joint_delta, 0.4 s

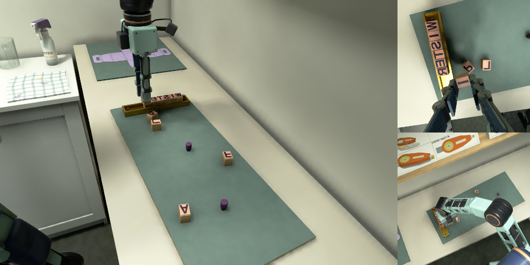R joints -29 36 22 101 -18 47 38, 379 360 100, 0 -1 -100, 38 -92 1, 25. Torso joints 387. Base. Camera 432 -331 476, 12 79 -60, 99 -12 5

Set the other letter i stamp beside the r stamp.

R433533481463506501599475 B500500500
